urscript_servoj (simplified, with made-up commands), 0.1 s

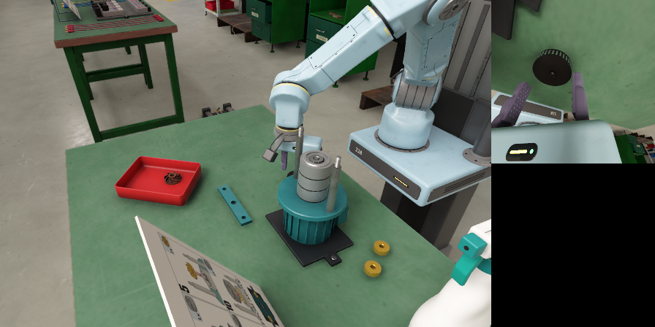R joints -40 39 -47 110 24 56 92, 530 56 872, 0 0 -100, 71 -71 0, 67. Torso joints 452. Camera 901 626 1364, -33 -74 -58, -90 43 -2
servoj([-0.6969, 0.6860, -0.8176, 1.9239, 0.4156, 0.9729, 1.6077])
rq_move(19)
set_torso([0.452])

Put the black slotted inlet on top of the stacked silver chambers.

servoj([-0.6871, 0.7010, -0.8042, 1.9288, 0.4387, 0.9530, 1.5993])
